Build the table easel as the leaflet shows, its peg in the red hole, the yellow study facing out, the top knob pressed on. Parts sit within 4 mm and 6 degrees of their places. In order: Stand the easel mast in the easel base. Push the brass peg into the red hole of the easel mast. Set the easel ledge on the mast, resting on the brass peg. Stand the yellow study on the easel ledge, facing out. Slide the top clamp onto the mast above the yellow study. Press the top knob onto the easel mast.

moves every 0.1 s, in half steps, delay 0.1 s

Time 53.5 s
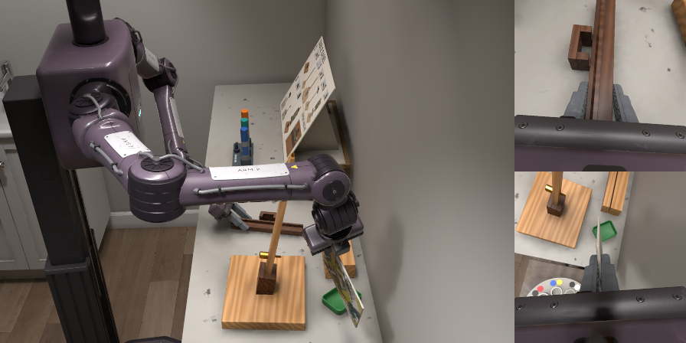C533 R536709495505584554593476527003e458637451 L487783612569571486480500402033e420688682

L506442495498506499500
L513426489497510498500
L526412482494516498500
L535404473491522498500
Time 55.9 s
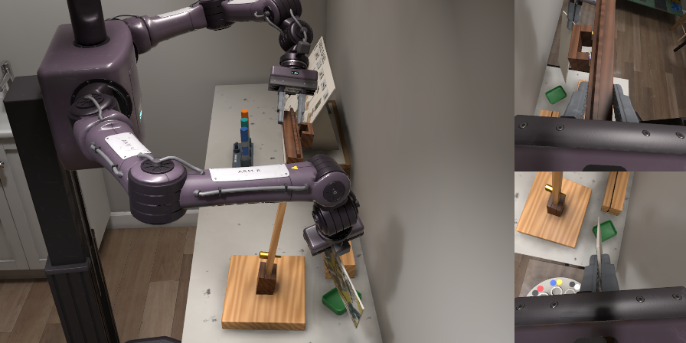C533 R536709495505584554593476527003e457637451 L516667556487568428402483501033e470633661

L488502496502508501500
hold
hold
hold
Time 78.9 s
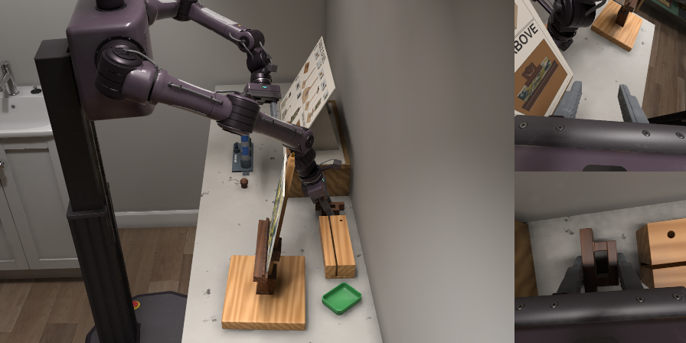C533 R550782624542591498496500400042e484672579 L501728664510562422408477469050e432657752

R497442498e516464482 L465580497518446493500
R498442496e513464485 L461584499518442493500
R498450496e510474490 L459584502518440496500
R500464497e506482495 L458586506520442497500
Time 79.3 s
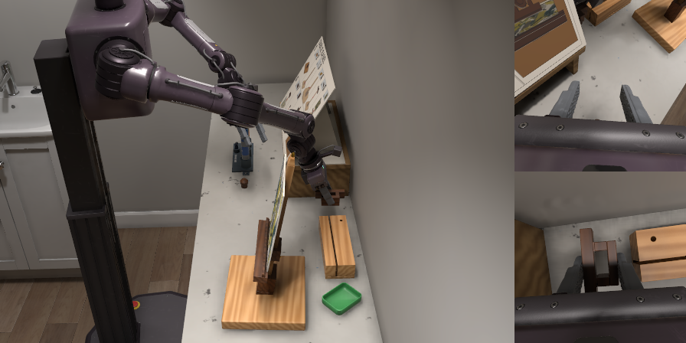C533 R550770624542591498496500400042e488664573 L494746664541570442428487432056e420662755

R500476497 L458588509518446499500
R498488499 L463584510516454499500
L470576510513464499500
R498498499 L478556509510478500500
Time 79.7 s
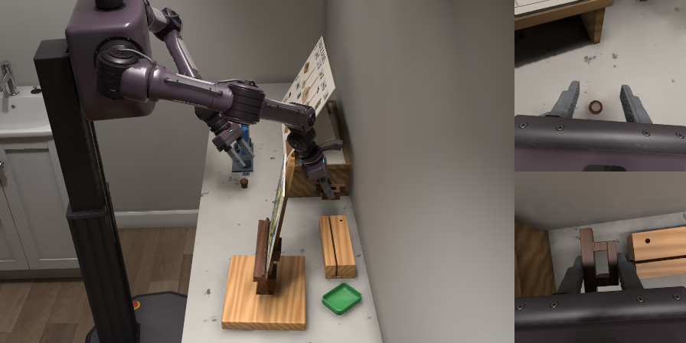C533 R550766624541591498496500400042e489660571 L486765667558576470458497409056e417673751

L486534505506488499500
L494516501503494500500
L497504498
hold
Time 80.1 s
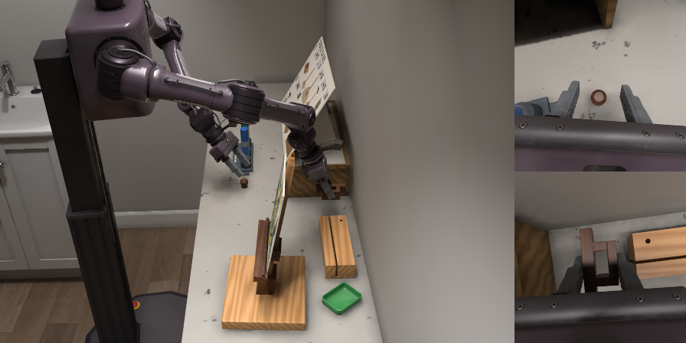C533 R550766624541591498496500400042e489660571 L484771668561577478467500406056e417680747

hold
L500506497
L500514497
L498524499
L498532499
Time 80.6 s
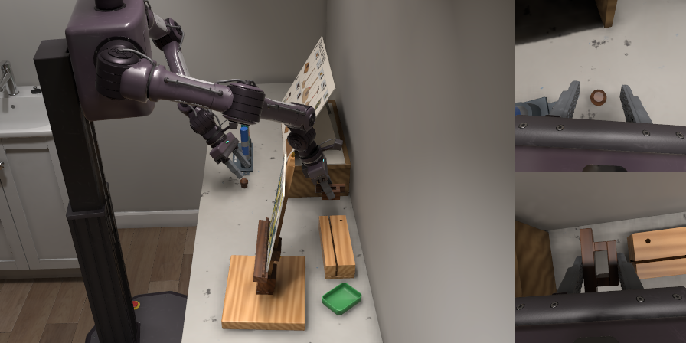C533 R550766624541591498496500400042e489660571 L484773668560577479466500406056e417681746

L500536497
L498538499
L497532498
L497524498
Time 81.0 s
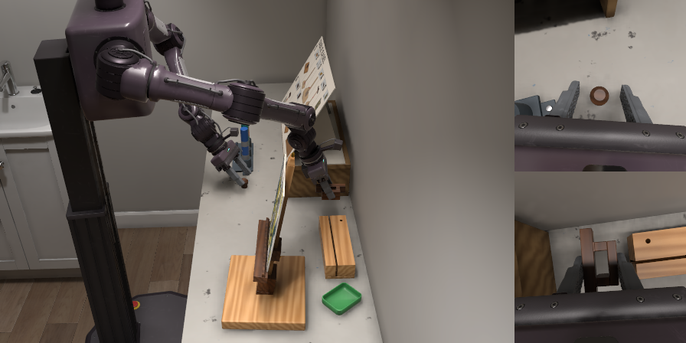C533 R550766624541591498496500400042e489660571 L484781668560577478466500406056e418684743

L498514499
L497506500
L498502499
hold
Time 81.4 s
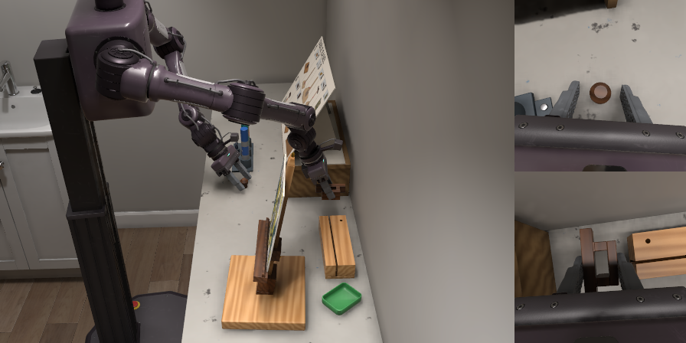C533 R550766624541591498496500400042e489660571 L484785668561577478466500406056e419686742

hold
L498498499500502500460
L498498499500502500460
L498498499500500500460
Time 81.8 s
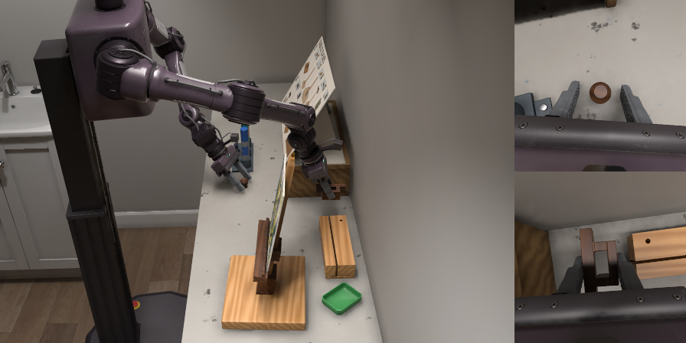C533 R551766624541591498496500400042e489660571 L484785668560577478466500406056e419686742

hold
hold
L497498498501500498460
hold
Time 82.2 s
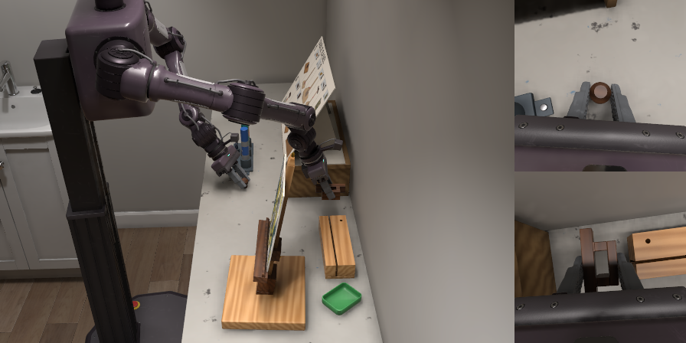C533 R551766624541591498496500400042e489660571 L484785668560577478466500406027e419686742

L497498498500500500500
hold
hold
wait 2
R497486498502496501500 L498494499
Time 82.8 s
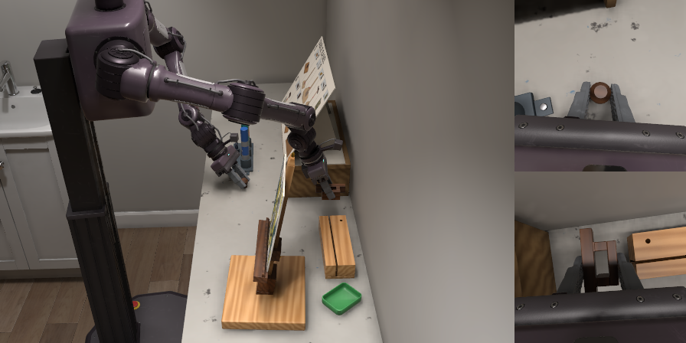C533 R551766624541591498496500400042e489660571 L484785668560577478466500406027e419686742

R495470496500490503500 L498488499
R498446493501482506500 L498480499e507488508
R496426492503474510500 L500470497
R497404488503466512500e505436456 L496456492
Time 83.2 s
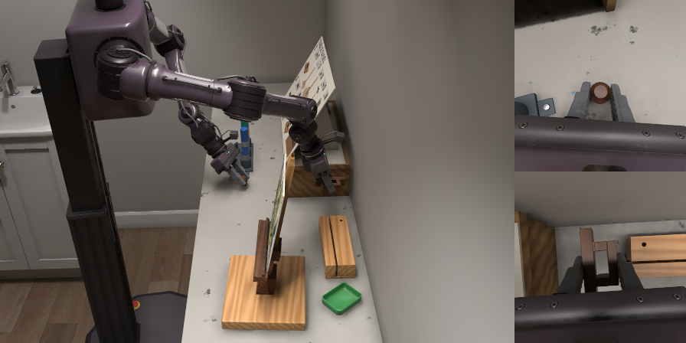C533 R550757623538592503506501400042e489656567 L484782668560577478466500406027e419685743

R497388488503462512500e500426456 L491450486
R495378486503462512500e498428459 L491452486
R492378484502464511500e492432467 L489458485500498500500
R490376483501468508500e488434469 L489470487
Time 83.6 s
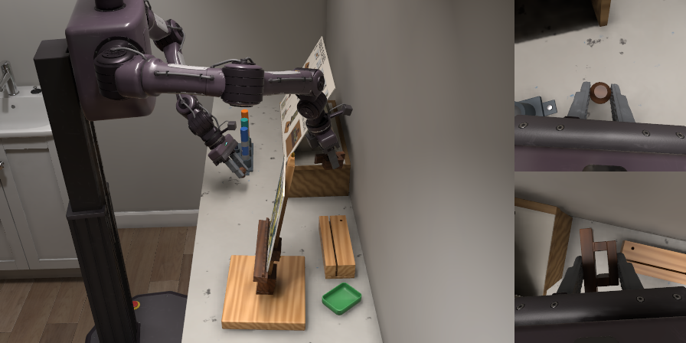C533 R550733621528595515534505406042e489641556 L482772665560577478466500406027e418681746

R489376482501470508500e486438475 L491482488
R487378483501470508500e486440485 L494492491
R485382487500474507500e486444492 L496496495
R484396488498480506500e489452502
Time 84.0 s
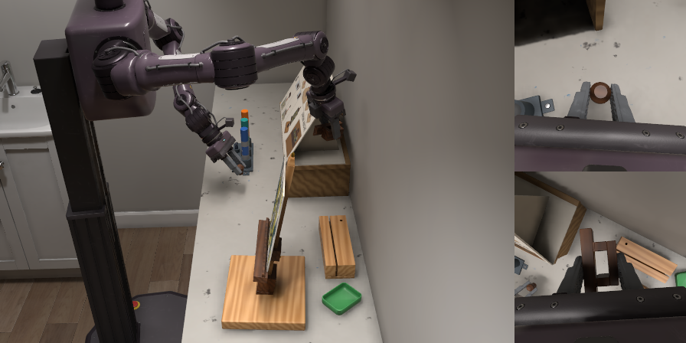C533 R548706617518596521554508416042e486626549 L481769663560577479467500406027e418680746

R486416492499484504500e491460506
R489440495499488504500
R494464495499492502500
R497482498500496500500
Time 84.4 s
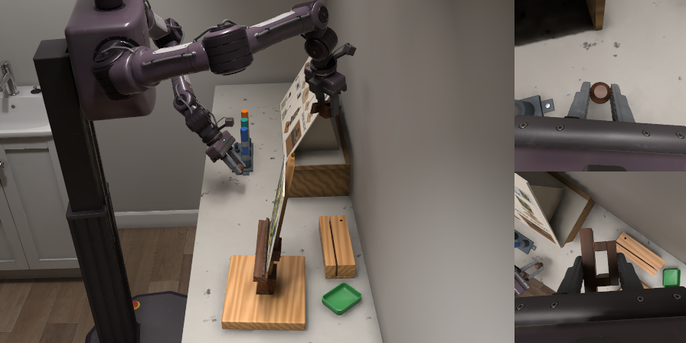C533 R545689616512597522563509423042e483616548 L481768663560577479467500406027e418680746

hold
hold
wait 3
R496500499
hold
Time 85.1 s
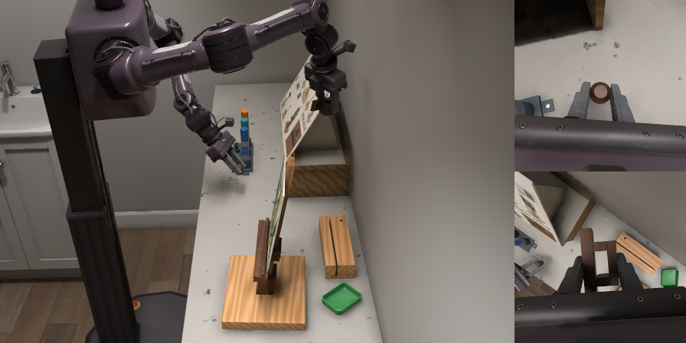C533 R545689616512597522564509423042e483616548 L481768663560577479467500406027e418680746

hold
hold
B501497496
B503488485
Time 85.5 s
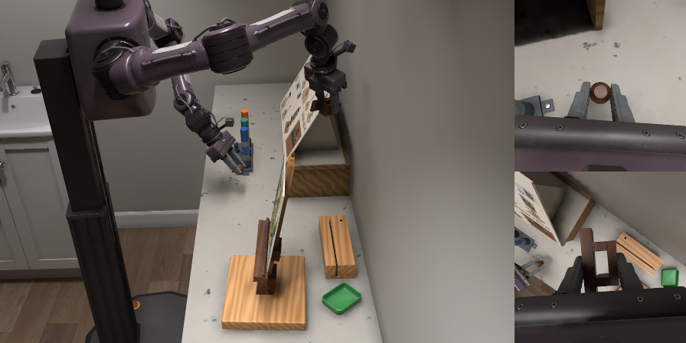C533 R545689616512597522563509423042e483616548 L481768663560577479467500406027e418680746

B507476469
B509464454
B511455442
B512449435
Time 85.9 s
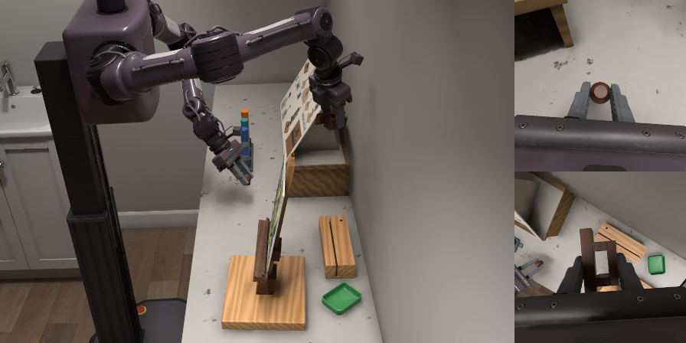C533 R548689589515597520555509417042e479616531 L489769643558577472456500410027e432681734

B513447434
B512450437
B510456443
B508464453
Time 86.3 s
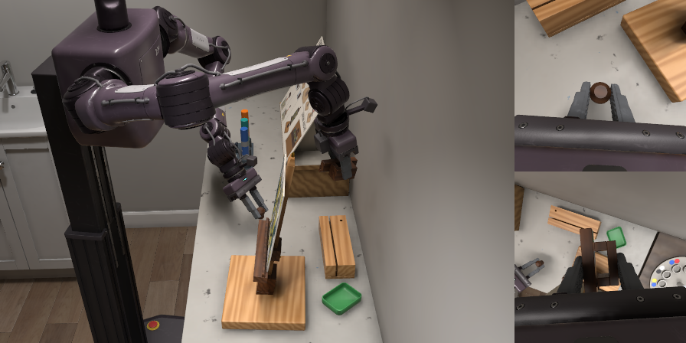C533 R544689533518597518537510408042e466616493 L498768598551577462439500420027e460680702

B506475467
B503488484
hold
hold
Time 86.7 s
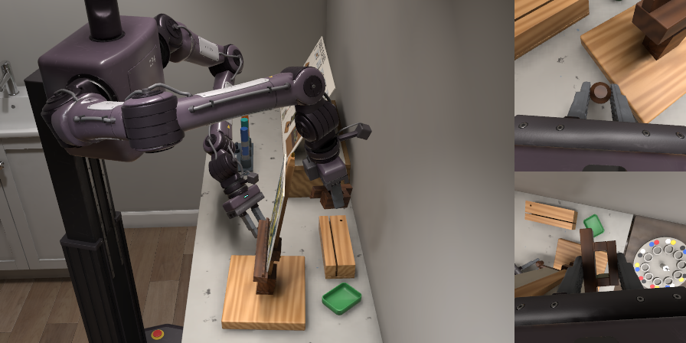C533 R539689511520597516529510405042e456616475 L498768580548577458433501426027e472680683

hold
hold
L497498490500500500500
hold
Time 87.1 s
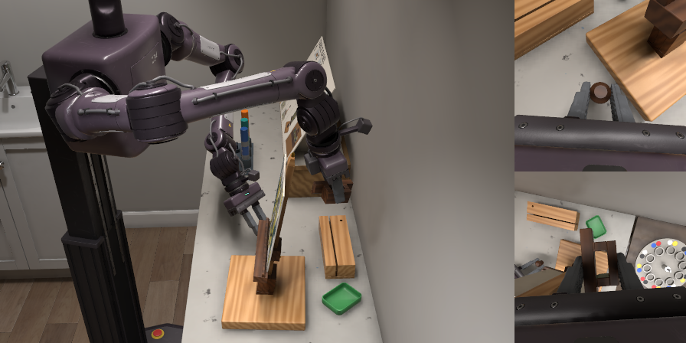C533 R539688515520597515529509405042e456616476 L499769583548577457433500426027e472680683

hold
hold
hold
R498494509501496498500
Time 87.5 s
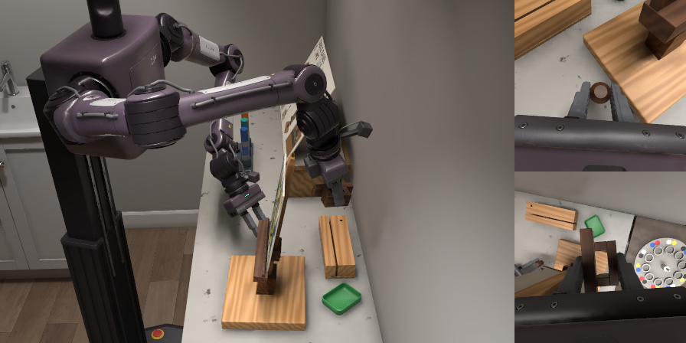C533 R539689513520597516529510405042e456616475 L499768582548577457433500426027e472680683

R498490513505488496500
R496484519508480493500
R494478528512472491500
R493468540515460489500
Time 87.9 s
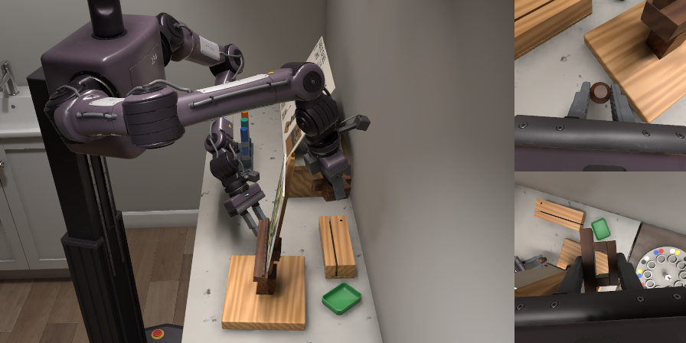C533 R539686517521595522540512409042e455616474 L499769582548577457433500426027e472680683

R490460547515452489500
R485452551515448489500
R477450552513444489500
R469452549510444493500e506474519
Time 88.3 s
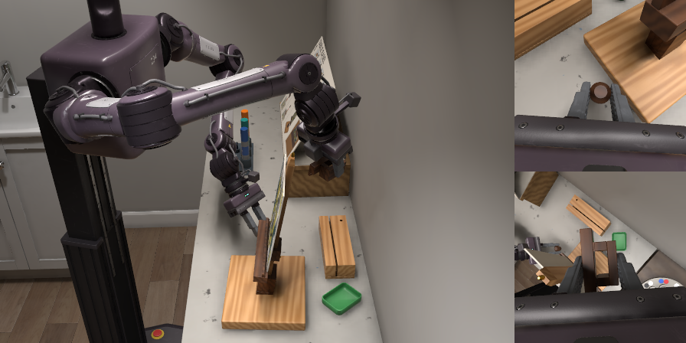C533 R536676529515589542576517437042e454615474 L498769582548577457433500426027e472680683

R461454546506444495500e509466529
R453462540502444497500e511466533
R447472535500448500500e513466537
R450486528498456503500e513468537
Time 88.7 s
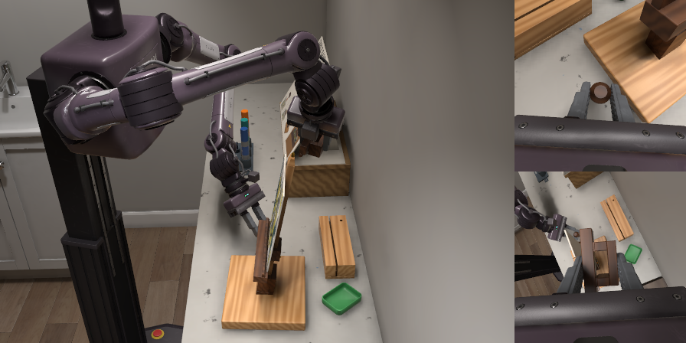C533 R528668537500588548594516470042e454609478 L498769582548577457433500426027e472680683

R456496520495464504500e510466537
R467502511495474504500e505472531
R476504505498484503500e503482522
R486502499
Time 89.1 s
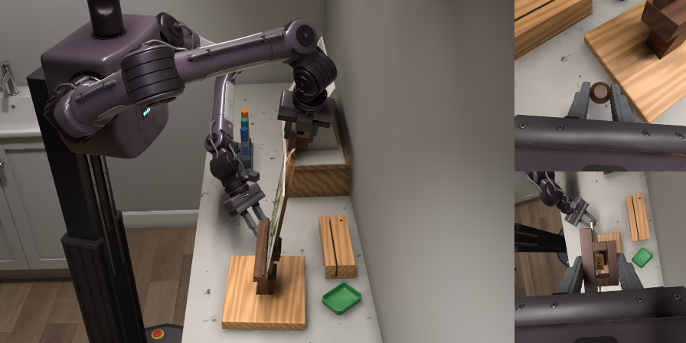C533 R520668541487589544598518493042e455602484 L498769582548577457433500426027e472680683

hold
R497500498500500500500
hold
hold
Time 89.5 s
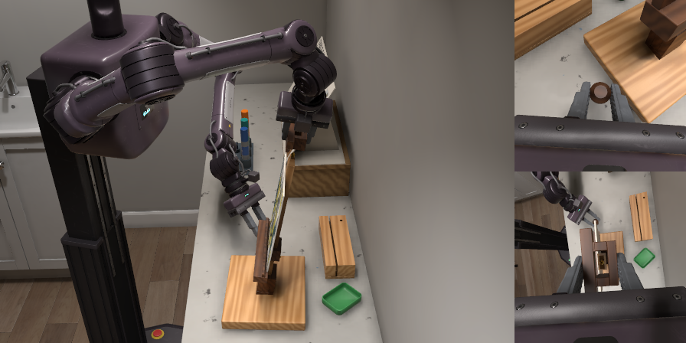C533 R519668541485589543598519495042e455601485 L498769582548577457433500426027e472680683

R496500499498500499500
R494502498
R492506497
R492510497499500502500
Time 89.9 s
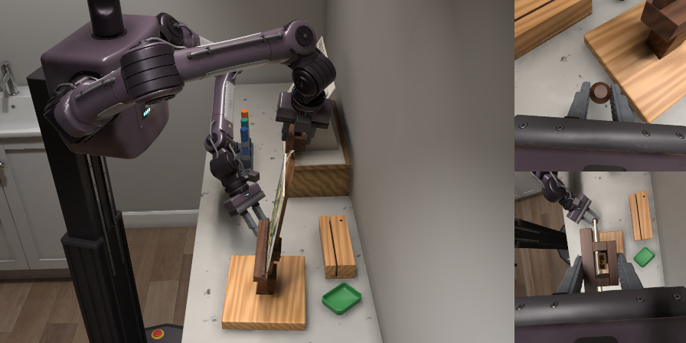C533 R519669541486589543598518495042e455601485 L499769582548577457433500426027e472680683

R492516497
R493522500
R492526501
R490526500
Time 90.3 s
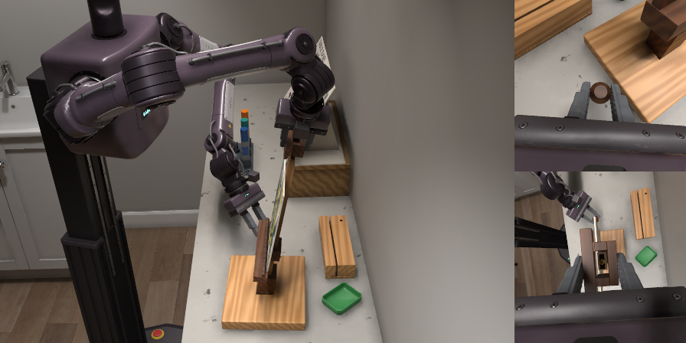C533 R518673541485589542598519494042e455603484 L499769582548577457433500426027e472680683

R491526498
R491526498
R491526498
R490528500
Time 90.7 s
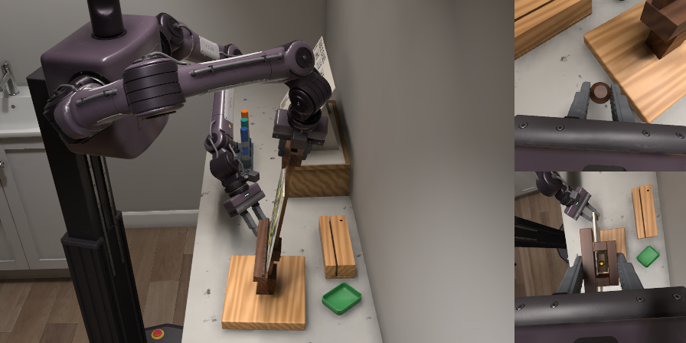C533 R517679541485589542598519495042e456606481 L498769582548577457433500426027e472680683

R490530500
R490530500
R493528500
R493524500
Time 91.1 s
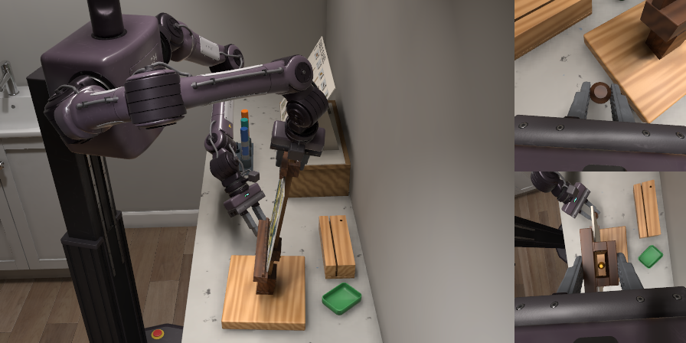C533 R516686541485589542598519494042e456610479 L498769582548577457433500426027e472680683

R493520500
R493514500
R494508501
R496506499
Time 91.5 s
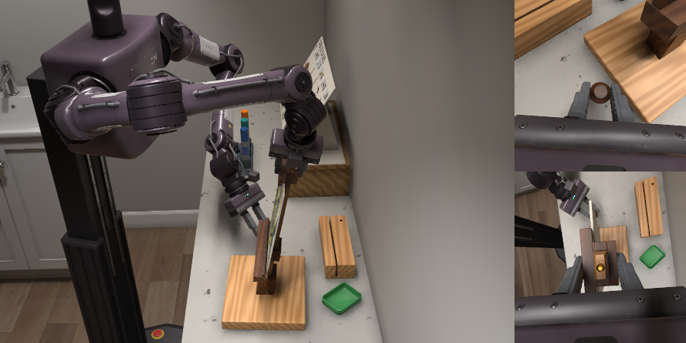C533 R515691541485589542598519494042e456612478 L499769582548577457433500426027e472680683

hold
hold
R496500499500500500518
hold
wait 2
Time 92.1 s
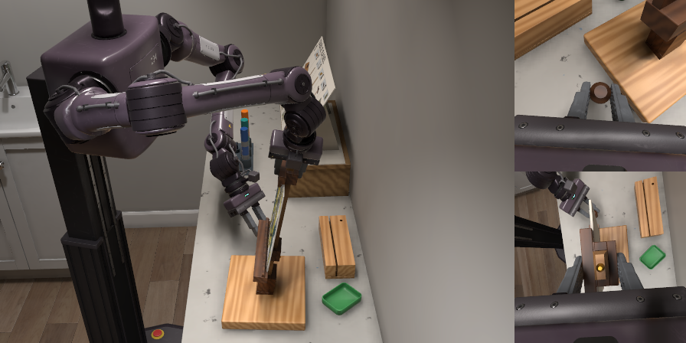C533 R515691541485589542598519494042e456613478 L498769582548577457433500426027e472680683

R497500500
hold
L498496499
R498492499 L504486498498504499500
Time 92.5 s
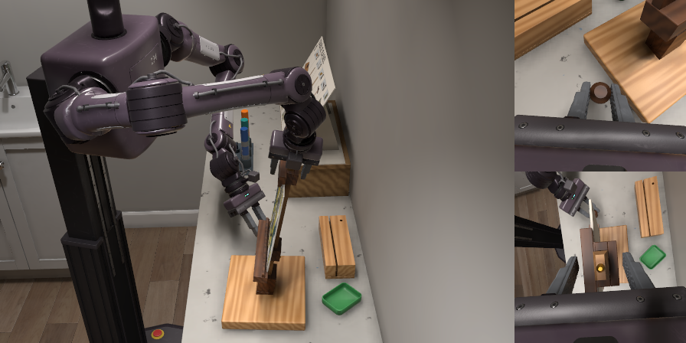C533 R515691541485589542598519494060e456613478 L498768582548577457433500426027e472680683

R500484497 L512474497497508500500
R502472494e497478510 L526454495496512499500
R504460491e495474511 L537432490493518500500
R506446482502500497500 L546410484491524498500
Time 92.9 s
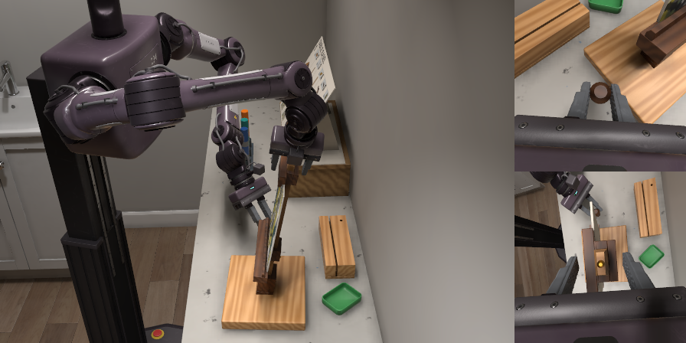C533 R516686539485589542598519494060e455609479 L504758581544575450426497433027e473673687

R507438470504502495500 L551396481490526500500
R505436452509504492500 L551388475492528501500
R502440437514504488500 L548386471493528502500
R497450416516506485500 L545386466496528502500
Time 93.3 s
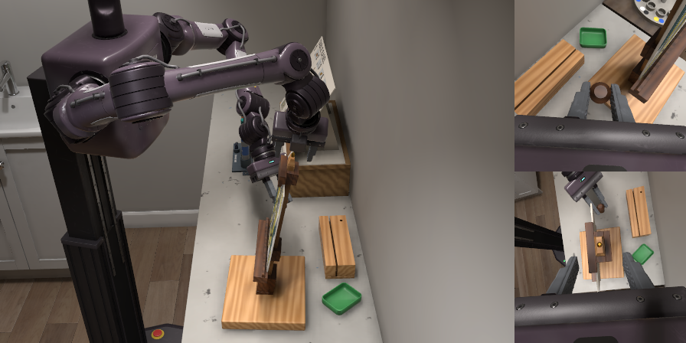C533 R518674532490588547599514493060e451606476 L515737577533571438415494447027e475664690

R494460404520508483500 L542386464496526502500
R488472397522510484500 L537386463498524503500e542468474
R484480397520510483500 L533384462498526503500e546464467
R483486411518508486500 L525384459499526504500
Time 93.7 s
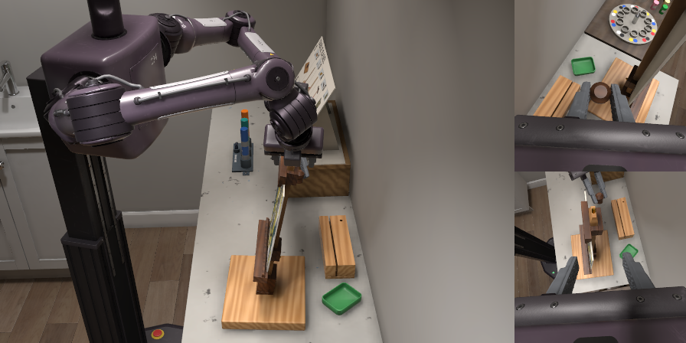C533 R517666510505580560599503488060e436608464 L524712569519570431407491465027e482656688

R485490429513506489500 L519384457502524504500
R487494453509504494500 L508388452502524504500
R491496471505504496500 L497392446504524505500
R495498489 L485404437505526506500
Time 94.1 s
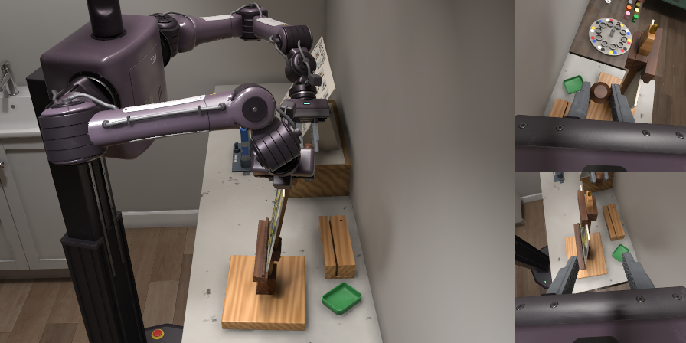C533 R514664496513573567599497484060e426613458 L528687558503571430402488484027e493648677

L472418427505526506500
L465440430506522505500
L466460438506518505500
L473480455505514504500
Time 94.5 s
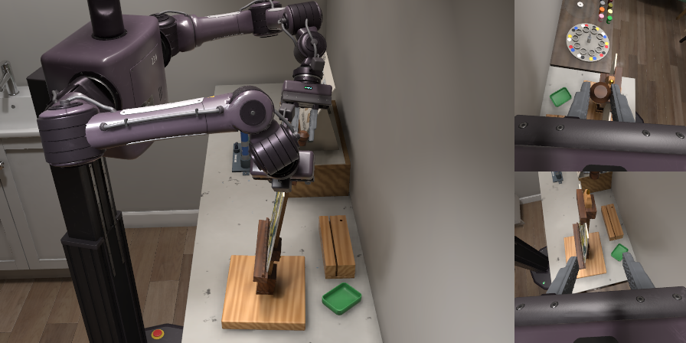C533 R514664495514573567598497483060e425613457 L522670541485574435402483502027e505637654

L482494474503508502500
L490498490
hold
hold
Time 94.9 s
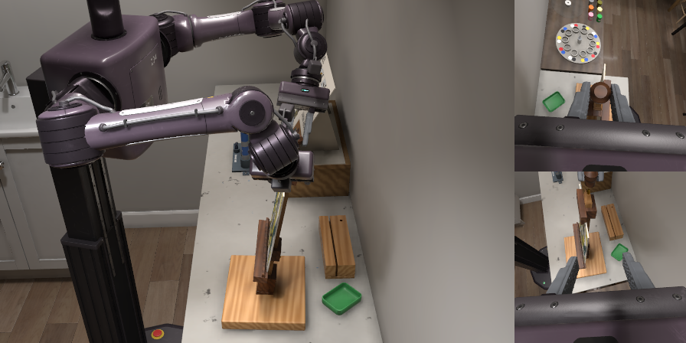C533 R514664495514573567598497483060e425613457 L519669537482575437402481506027e506635649

hold
hold
hold
L496504505
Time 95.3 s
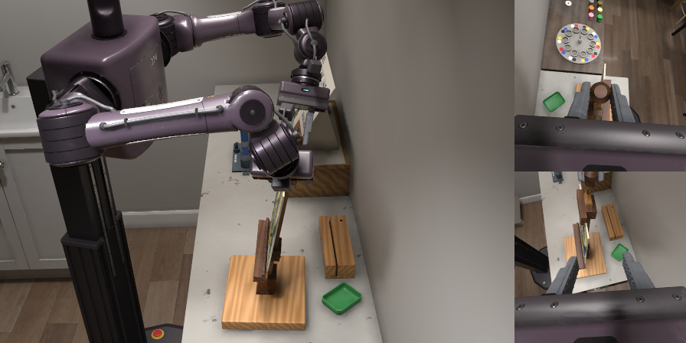C533 R514664495514573567599497483060e425613457 L519669537482575437402481505027e506635649

L495508506500502500500
L495512506
L492516507
L494516505501500498500
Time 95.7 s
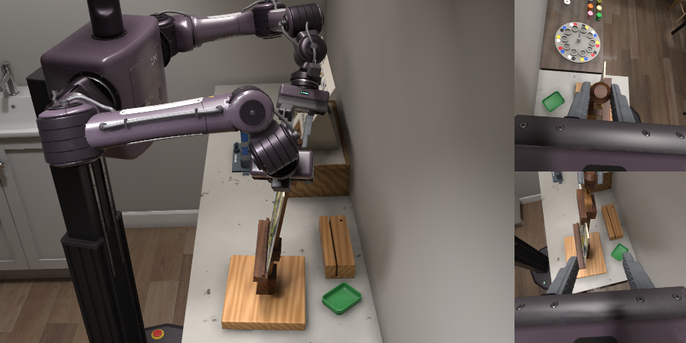C533 R514664495514573567599497483060e425613457 L519672537482575437402481506027e506636649

L495512504
L495512504
L495512504
L496508505
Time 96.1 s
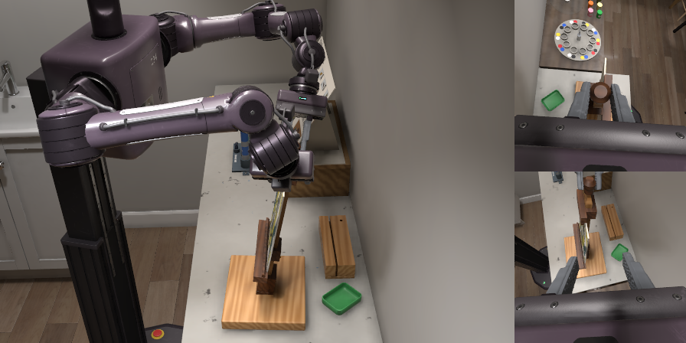C533 R514664495514573567599497483060e425613457 L518675537482576437402482506027e506638650

L496504505
L498502503
hold
hold
hold
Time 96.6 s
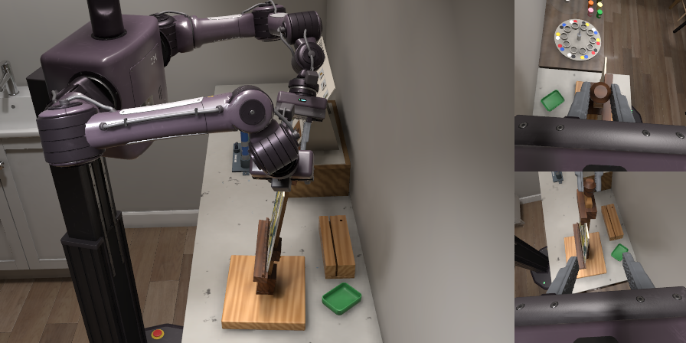C533 R514664495514573567599497483060e425613457 L518676538482576437402482506027e506639651

L495508504
L495514504
L494518505
L494522505
L493524502
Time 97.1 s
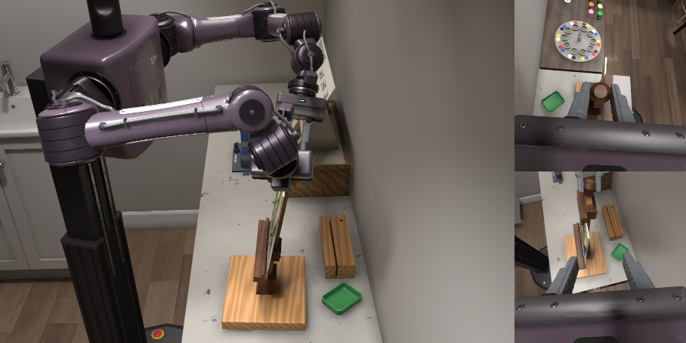C533 R514664495514573567599497483060e425613457 L518676538483575436402483506027e506639651

L493526502
L492526504
L492526504
hold
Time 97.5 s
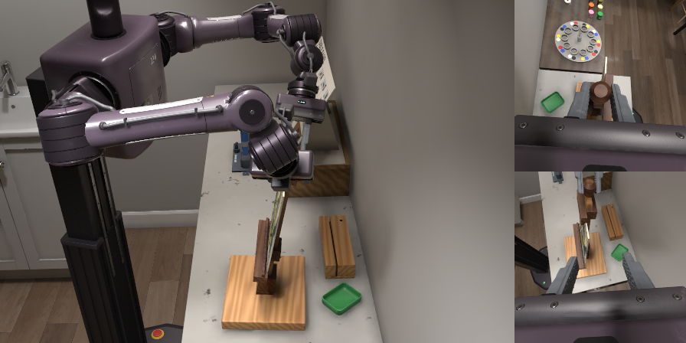C533 R514664495514573567599497483060e426613457 L518677538483575436402483506027e506640651

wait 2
L492516504
L485510504
L482504504
L482502504
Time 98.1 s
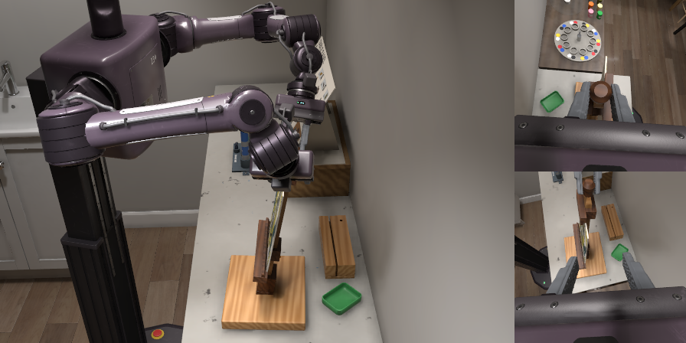C533 R514664495514573567599497483060e425613457 L517677538483575436402483506027e506640652

hold
L490502503
L495502504
L499502504
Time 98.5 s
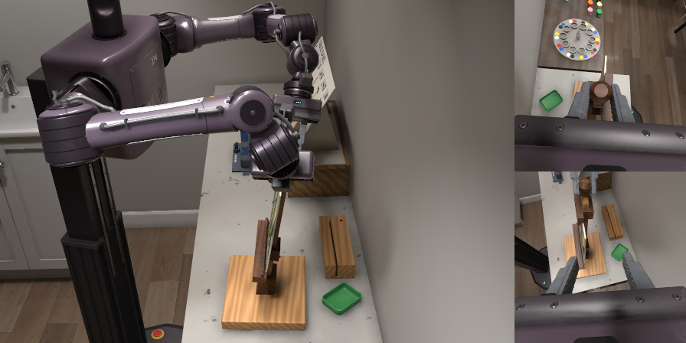C533 R514664495514573567599497483060e425613457 L516677538483576437402483506027e506640652

L502504504
L503506502
L503506502
hold
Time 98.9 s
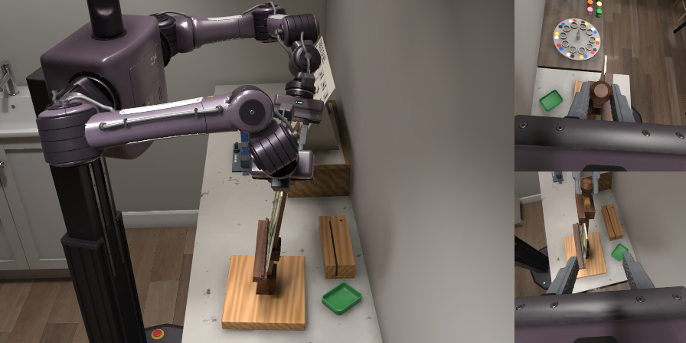C533 R514664495514573567598497483060e425613457 L517677538482575437402482506027e506640651

hold
L498504503
hold
L498498503500500500500
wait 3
L498498503500500500520
hold
hold
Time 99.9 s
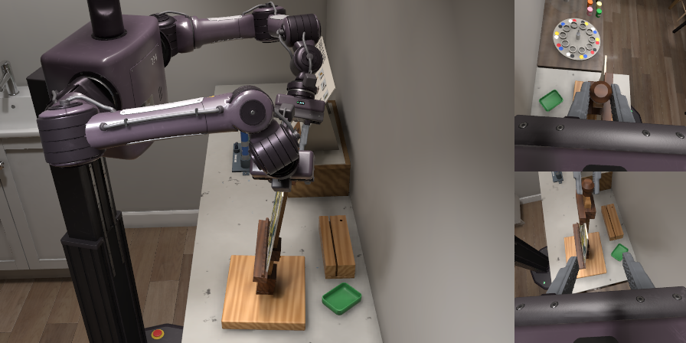C533 R514664495514573567599497483060e425613457 L517677538482575437402482506027e506640651

hold
hold
hold
hold
L498494506
